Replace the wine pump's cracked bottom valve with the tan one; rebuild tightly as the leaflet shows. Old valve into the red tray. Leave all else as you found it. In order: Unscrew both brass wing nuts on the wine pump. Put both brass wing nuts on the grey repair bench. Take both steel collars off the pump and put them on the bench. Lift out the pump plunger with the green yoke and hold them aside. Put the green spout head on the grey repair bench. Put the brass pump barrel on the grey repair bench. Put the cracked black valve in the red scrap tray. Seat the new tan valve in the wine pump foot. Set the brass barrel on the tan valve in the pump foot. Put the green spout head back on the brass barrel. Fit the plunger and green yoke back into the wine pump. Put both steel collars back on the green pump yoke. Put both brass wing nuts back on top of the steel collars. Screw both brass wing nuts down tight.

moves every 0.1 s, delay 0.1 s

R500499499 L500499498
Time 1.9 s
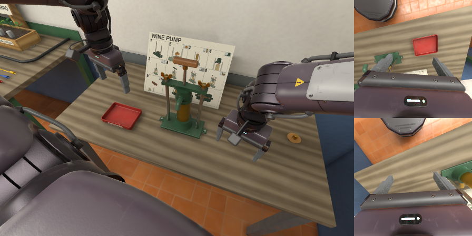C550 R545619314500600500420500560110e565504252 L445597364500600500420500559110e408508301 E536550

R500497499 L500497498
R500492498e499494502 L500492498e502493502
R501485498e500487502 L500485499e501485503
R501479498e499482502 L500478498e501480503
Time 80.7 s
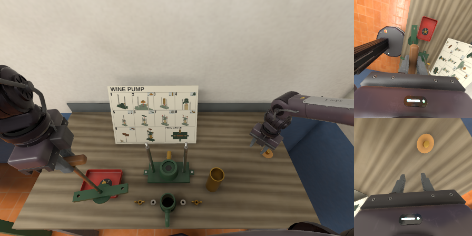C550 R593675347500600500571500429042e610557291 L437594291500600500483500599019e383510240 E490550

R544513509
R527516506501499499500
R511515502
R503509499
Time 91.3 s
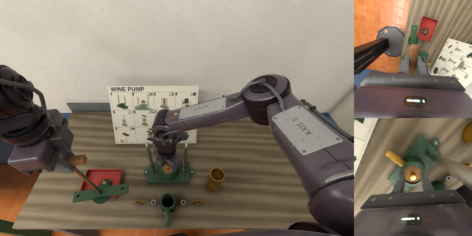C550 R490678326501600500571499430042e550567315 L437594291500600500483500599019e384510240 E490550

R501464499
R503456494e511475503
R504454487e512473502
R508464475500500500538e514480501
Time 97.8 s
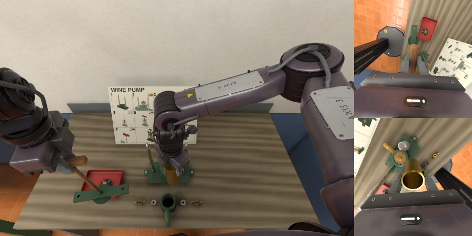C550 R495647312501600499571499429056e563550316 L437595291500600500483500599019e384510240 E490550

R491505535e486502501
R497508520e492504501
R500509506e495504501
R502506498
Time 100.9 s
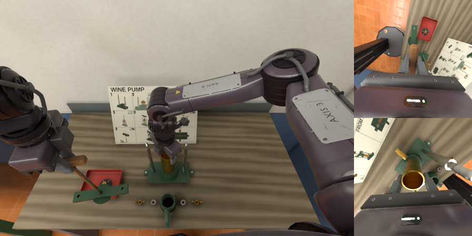C550 R489655326500600500571500429056e555553317 L437595290500600500483500599019e383510240 E490550

hold
hold
R502499498
hold
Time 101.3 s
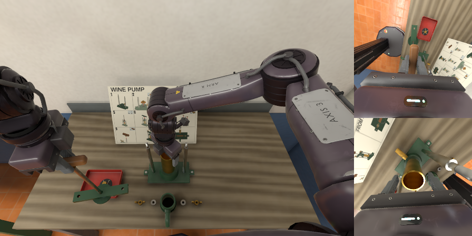C550 R489655326500600500571499429080e555553317 L437595291500600500483500599019e384510240 E490550

R502498499
R501492499
R501484496
R502474486
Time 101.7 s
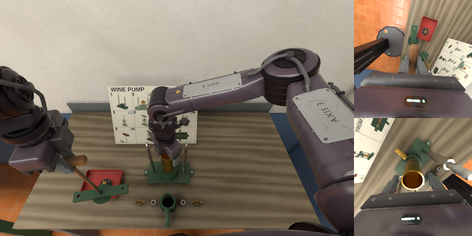C550 R490655326500600500571499429080e555553317 L437595291500600500483500599019e384510240 E490550

R502469475e505478499
R502477462e499477498
R502489452500500500500e497489499
R502496449e494500500
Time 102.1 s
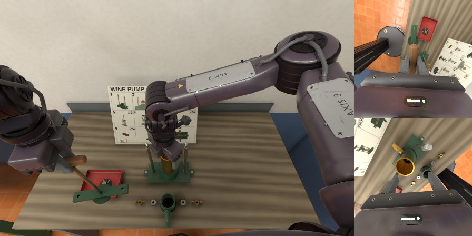C550 R490644319500600500571500429080e557544316 L437595290500600500483500599019e383510240 E490550

R501501451
R502516462
R502531475
R501542487
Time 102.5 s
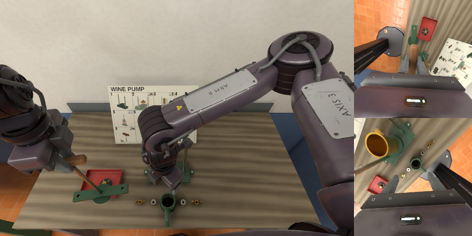C550 R490643298500600500571500429080e554546317 L437594291500600500483500599019e384510240 E490550

R501547495
R502548498
R502544499
R502532499
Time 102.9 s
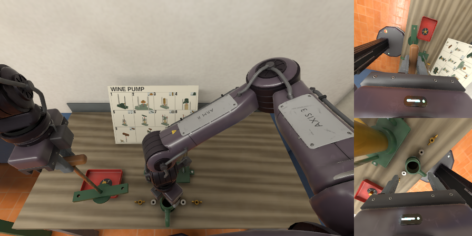C550 R490663293501600500571499429080e549560316 L437594291500600500483500599019e384510240 E490550

R501518499
R501508499
R501503500
hold
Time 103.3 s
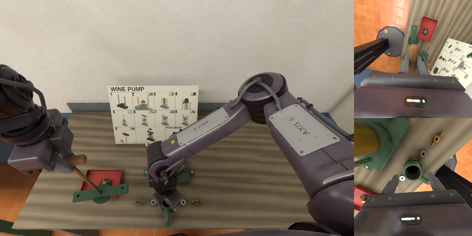C550 R490675293500600500571500429080e548566315 L437594291500600500483500599019e384510240 E490550

hold
hold
R501505499
R501511499
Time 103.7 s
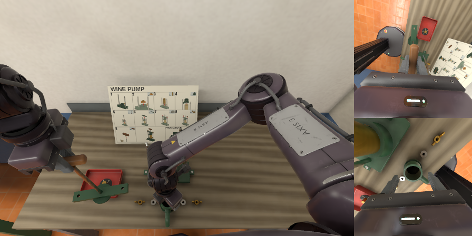C550 R490676293500600500571500429080e548566315 L437594291500600500483500599019e384510240 E490550

R501516499
R502520500
R502518499
R501511499
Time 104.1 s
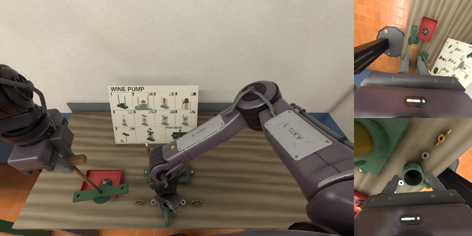C550 R490684293500600500571499429080e547571314 L437594291500600500483500599019e384510240 E490550

R501505500
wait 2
R501499499500500500460
R501499499500500500460
R501499499501500500460
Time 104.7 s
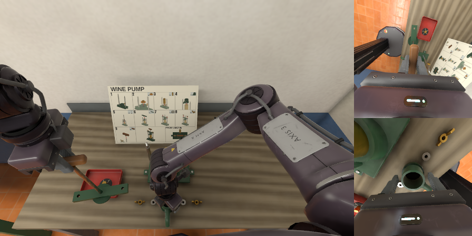C550 R490686293500600500571500429080e546573314 L437594291500600500483500599019e384510240 E490550

hold
R501500499500500501460
R501500499500500501460
R501500499500500500490
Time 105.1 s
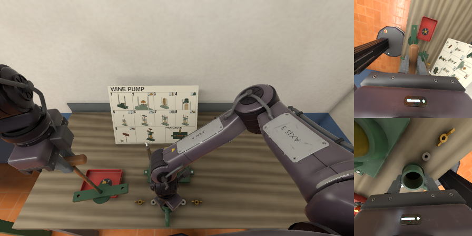C550 R490686293500600500571500429059e547573314 L437594291500600500483500599019e384510240 E490550

R501500499500500500490
R501500499500500501490
hold
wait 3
R501492499
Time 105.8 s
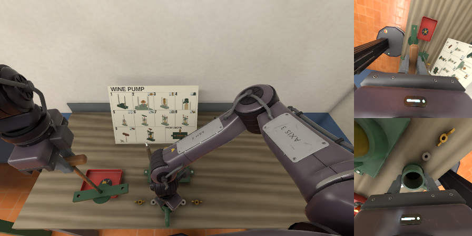C550 R490686293500600501571500429058e546573314 L437594291500600500483500599019e384510240 E490550

R501482499
R500466499
R500452499
R501447499e507467506
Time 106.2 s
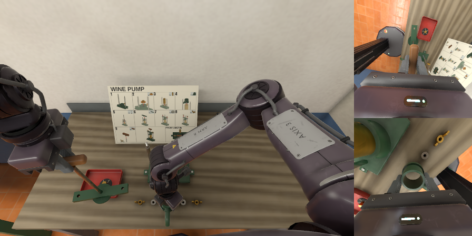C550 R490681293500600501571501429058e549569315 L437594291500600500483500599019e384510240 E490550

R501446499
R500446499
R501446500e506468501 Le502499502
R501446500e502457498
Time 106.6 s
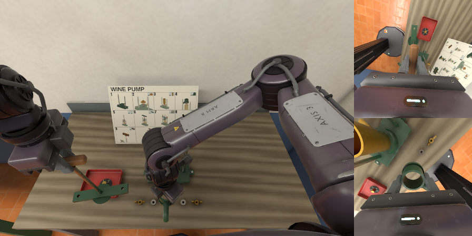C550 R490655293500600501571501429058e552555317 L437595291500600500483500599019e384510240 E490550

R501446500e503450495
R501447503e505451491
R501450509e509453488
R500459524499501500500e512462488
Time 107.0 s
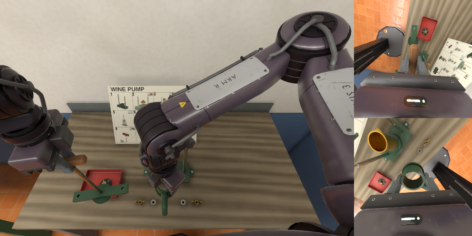C550 R490632294500600501571501429058e555535315 L437595291500600500483500599019e384510240 E490550

R500471538e511477491
R501484548500500500500e508490496
R501495551e502498499
R501502549e497503501
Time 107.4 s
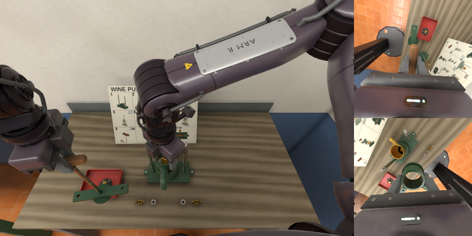C550 R490620309500600500570500429058e559523311 L437595291500600500483500599019e384510241 E490550

R501505541e495505502
R501508523e495507503
R501511506e496507503
R501508498
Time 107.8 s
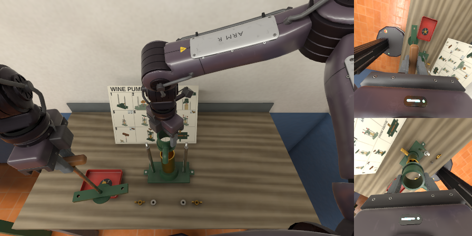C550 R490622326500600500570500429058e558525311 L437594290500600500483500599019e384510239 E490550

hold
R501499498
R501499499
hold
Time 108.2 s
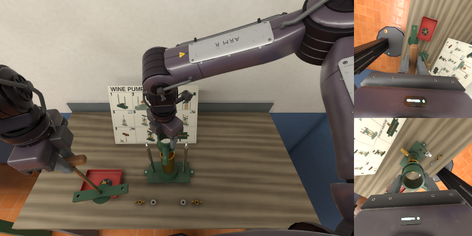C550 R490625327500600500570500429058e557526312 L437594290500600500483500599019e384510240 E490550

hold
hold
R502504498
R502512499
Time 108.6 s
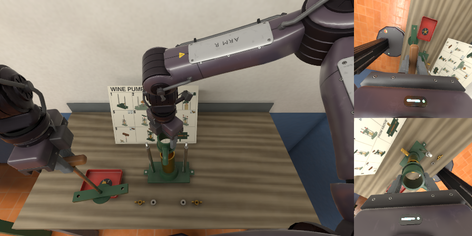C550 R490625327500600501570500429058e557526312 L437594290500600500483500599019e384510240 E490550

R502520499
R501523499
R501522499
R501518499
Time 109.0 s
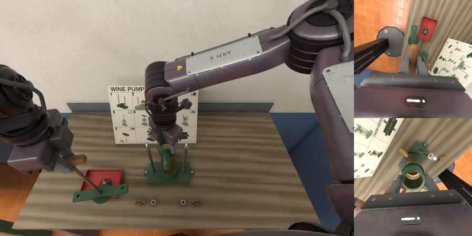C550 R490635327500600500570500429058e556531314 L437594290500600500483500599019e384510240 E490550

R502513498
R502508498
R501506499
R501505499
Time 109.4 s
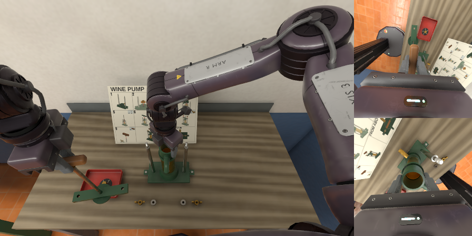C550 R490641327500600500570500429058e554535315 L437594290500600500483500599019e384510240 E490550

R501502499
hold
hold
R502500499500500501521
hold
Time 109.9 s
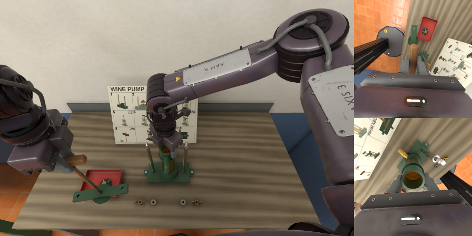C550 R490643327500600500570500429058e554537315 L437594291500600500483500599019e384510240 E490550

hold
hold
hold
hold
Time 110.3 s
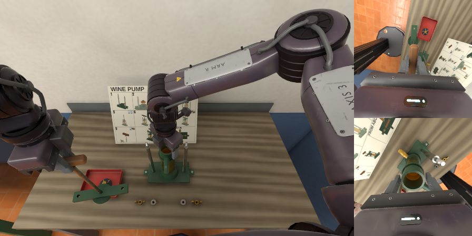C550 R490643327500600500570500429075e554537315 L437594291500600500483500599019e384510240 E490550

R501495498
R501488498e498492498
R502479496500500500462
R503469490499502500500
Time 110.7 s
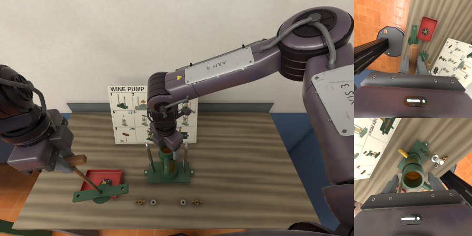C550 R490641327500600500570500429079e555535315 L437594291500600500483500599019e384510240 E490550

R504471478499506502500
R506485462499511504500
R509498453498514505500e520504499 L505494500
R510505451497515505500 L511490502500501500500
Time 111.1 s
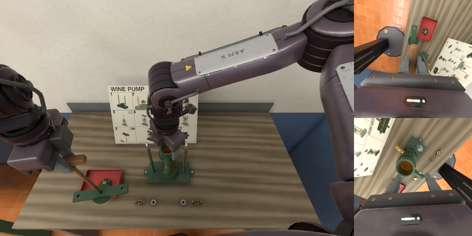C550 R491630320498600500566501425065e562530313 L437594291500600500483500599019e384510240 E490550

R510513457497516505500 L519482507500503500500
R512523466497517505500 L529474512500504500500
R513533477498516505500 L537468515501504500500
R514542486498515505500e516530501 L540466516501505500500e531478517
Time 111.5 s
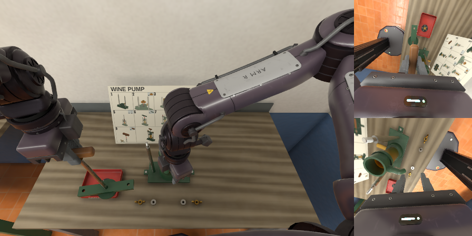C550 R495635301490599498545503411041e570537314 L443589293500600499486501599019e390504245 E490550

R513546492498515505500e517532499 L540466516500505500500e534478516
R513546495498515505500e519534496 L539466515500505500500e536480515
R513547496498514505500e520534494 L539467517501505499500e538482514
R513547496498514505500e519533492 L539470520501505499500e541484514
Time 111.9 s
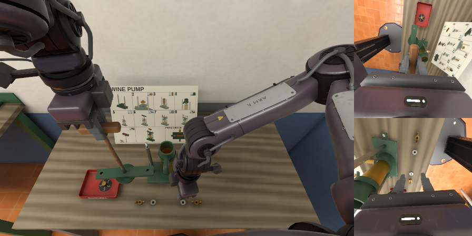C550 R500656295481598498520502402041e576551313 L461574301500600499495501600019e404495252 E490550

R510546496499512504500e518537489 L538476525501504500500e544488517
R507545497500509503500e514539488 L536484531e547493520
R505538498500505502500e506529491 L533491536e547498521
R502525500e499515496 L530495537e546503521
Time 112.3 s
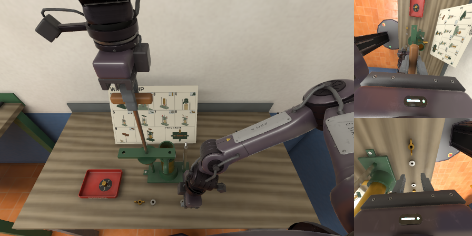C550 R505677294475597500502500400041e583568309 L478564313500600499500501600019e423490259 E490550

R499513500e498508498 L522502529e535507518
R499505499e501507498 L512510517e519509514
R498501497500500500500e504506497 L503513506e506508511
R498499498e504505496 L499511500e500506508
